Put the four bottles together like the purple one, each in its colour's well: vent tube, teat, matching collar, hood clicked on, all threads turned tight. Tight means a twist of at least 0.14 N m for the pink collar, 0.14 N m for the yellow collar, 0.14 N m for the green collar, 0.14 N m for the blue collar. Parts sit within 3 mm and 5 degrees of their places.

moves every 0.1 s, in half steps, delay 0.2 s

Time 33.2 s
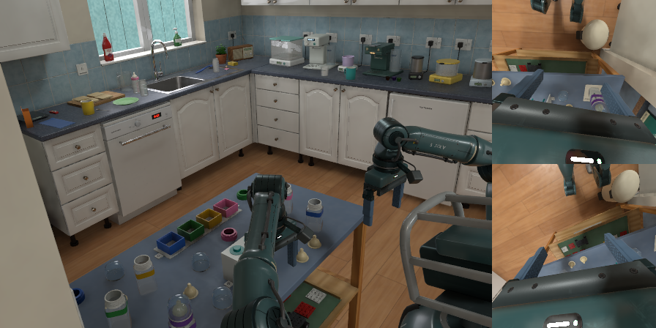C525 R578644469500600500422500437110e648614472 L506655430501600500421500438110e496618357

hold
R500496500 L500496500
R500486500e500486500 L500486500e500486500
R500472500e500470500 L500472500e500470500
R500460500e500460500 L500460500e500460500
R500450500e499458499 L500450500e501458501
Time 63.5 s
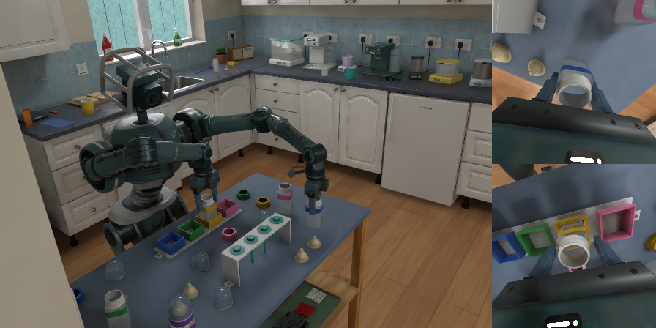C525 R453695581501600499565500576072e418613521 L550697565499600500542501591055e510630628

R481468456500510500500e454482467 L439424490500506500500e488446519
R470482429500512500500e435488449 L422438488501506501500
R462492411501514501500e423500439 L410456486501506501500
R458496403501514501500e412508437 L406470485500504500500
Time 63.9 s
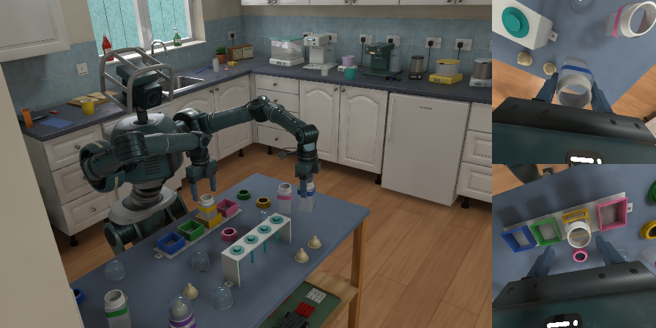C525 R449684574502600499569500573078e406608514 L539677564500600499546501589055e508617633

R458496400500512500500 L403482485500504500500
R458496400499512501500 L399490484501506501500
R458496400499512501500 L399496484500506503500
R458498400499512501500e401522467 L399504484499506501500e484480488
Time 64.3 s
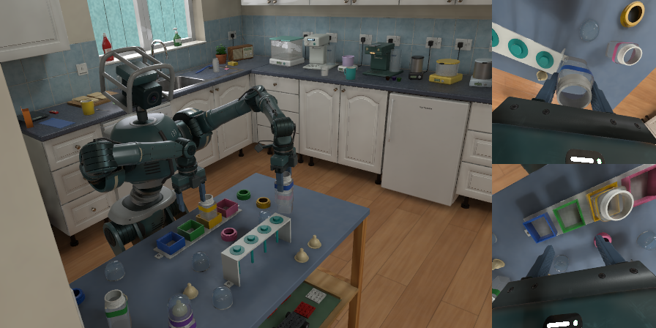C525 R440683553501600500576499565078e385611500 L518670560500600500550500587055e505610634

R458498400500512500500e403522477 L399508484500506500500e481480480
R458496400499512499500 L399512484500504500500e482484475
R457496399499514501500 L400514482500504500500e480486471
R458496400499514501500 L400516485500506500500e477486466
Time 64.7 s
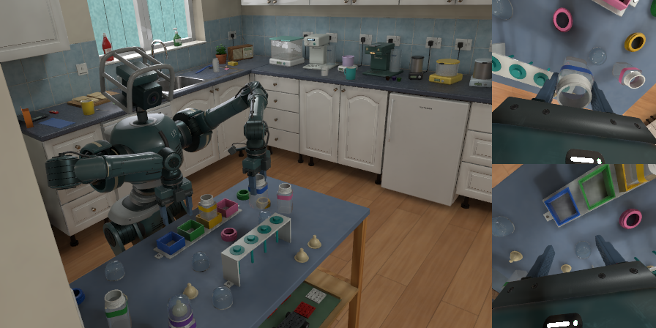C525 R431682531501600500581499558078e363617495 L495671557500600500554500584055e501606631

R459496399499512501500 L400516485499506501500e475488462
R458496400499512501500 L400516485500506503500e471490458
R460496402499512499500 L401518484501506501500
R459496399499512499500 L401516484500506500500
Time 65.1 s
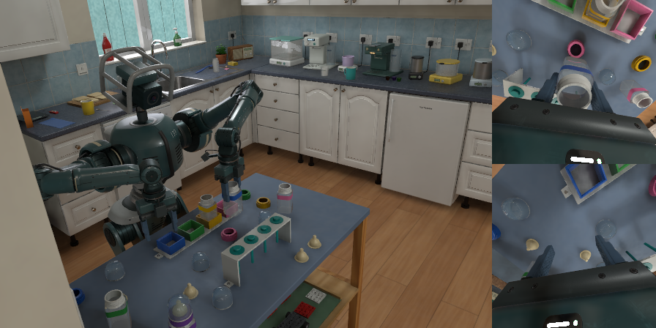C525 R422681512501600500586499551078e350622494 L475674554500600500556500583055e497603625

R457496399499514501500 L399516484
R458496400499514501500 L399516484499504501500
R458496400500512500500 L400516485500506500500e448494447
R460498402500512500500 L403516485500506500500e442494448
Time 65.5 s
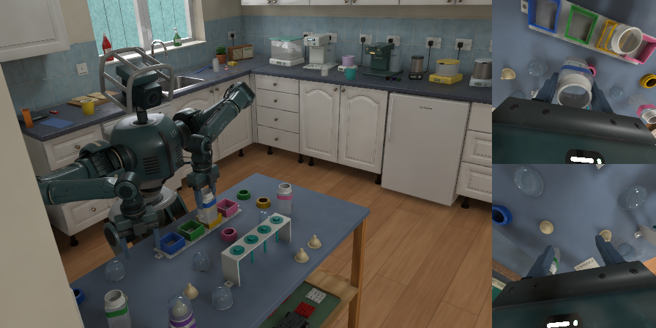C525 R411681487501600500591499541078e337630496 L450678550500600500560500580055e486602610

R461500409499512501500 L409518485499506501500e444502452
R467502417497512500500 L417520487499506501500
R477512439497512500500 L441524490500506500500
R485520460497510500500 L463528493500504500500
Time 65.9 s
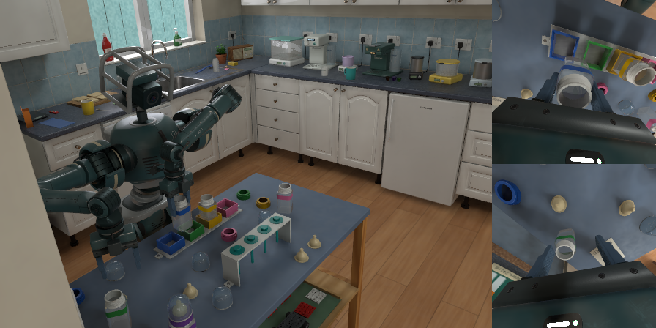C525 R403680468500600501594499533078e335632496 L431682547500600500563500578055e477602602

R493520481500506500500 L484524497
R498514496e500498500 L496516499
R501508501e499494501 L500508500
hold
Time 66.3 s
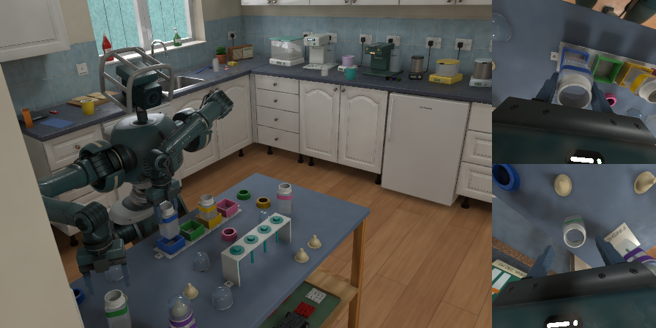C525 R399684458501600501597499526078e335633496 L422688546500600500565500576055e471604596

R500500500
hold
hold
R501530501 L499512501
R501560501 L496524502
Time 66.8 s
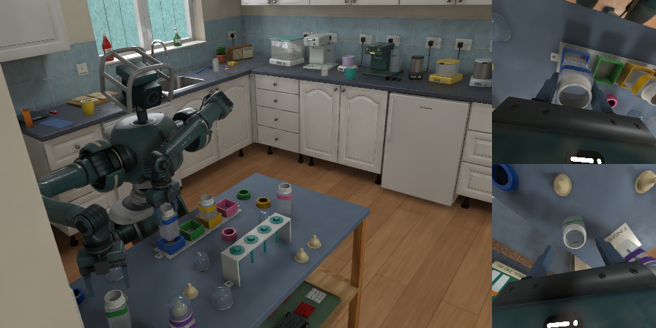C525 R399685459501600500597499526078e335633496 L422688546500600500565500576055e471605596

R503572500 L496530502
R503566500 L497530500
R500546500 L500534500
R500524500500500500474 L501534499
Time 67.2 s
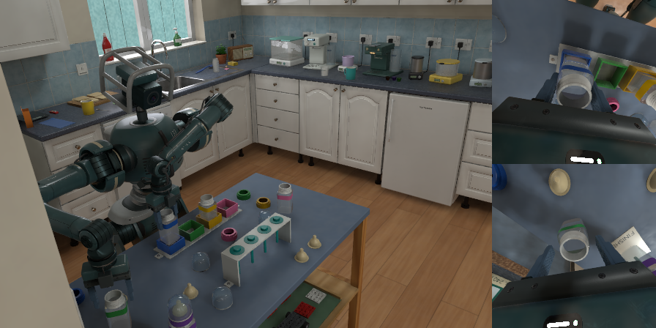C525 R400699459501600500597499526078e335636495 L421694546500600500565500576055e470607594

R500512500 L500528500
R500508500 L500518500500500500517e493504493
L500508500
hold
